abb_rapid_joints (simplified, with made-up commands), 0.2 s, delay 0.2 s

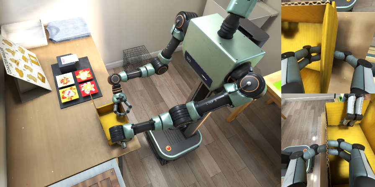R joints 14 1 80 53 -91 5, 507 -61 45, 4 79 -61, 100 -4 1, 0, tips 0 -9 128, 12 6 129, -12 6 129. L joints 42 -13 44 5 -93 -80, 574 53 10, -15 -24 -96, -3 97 -24, 28, tips 0 22 128, 12 -23 129, -12 -24 129. Torso joints 747. Base. Camera 700 420 1028, -30 -49 -82, -90 43 7
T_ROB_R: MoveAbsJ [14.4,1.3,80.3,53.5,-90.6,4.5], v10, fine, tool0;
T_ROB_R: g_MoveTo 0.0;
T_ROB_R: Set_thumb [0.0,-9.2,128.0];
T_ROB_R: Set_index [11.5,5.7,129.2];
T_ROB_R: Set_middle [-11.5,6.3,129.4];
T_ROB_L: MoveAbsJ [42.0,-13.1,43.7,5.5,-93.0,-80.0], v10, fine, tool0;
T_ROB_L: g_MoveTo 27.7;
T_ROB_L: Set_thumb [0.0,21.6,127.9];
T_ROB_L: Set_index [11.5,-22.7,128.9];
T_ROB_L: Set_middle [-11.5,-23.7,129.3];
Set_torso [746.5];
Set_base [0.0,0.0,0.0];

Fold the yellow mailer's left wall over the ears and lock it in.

T_ROB_R: MoveAbsJ [14.1,1.3,79.0,53.2,-90.1,4.1], v50, fine, tool0;
T_ROB_R: Set_thumb [0.0,3.1,119.6];
T_ROB_R: Set_index [11.5,-4.7,124.3];
T_ROB_R: Set_middle [-11.5,-4.8,123.4];
T_ROB_L: MoveAbsJ [38.6,-12.7,49.7,5.5,-92.7,-81.5], v150, fine, tool0;
T_ROB_L: g_MoveTo 8.3;
T_ROB_L: Set_thumb [0.0,11.8,124.9];
T_ROB_L: Set_index [11.5,-16.1,127.1];
T_ROB_L: Set_middle [-11.5,-16.1,126.7];
Set_base [0.0,-0.1,0.0];
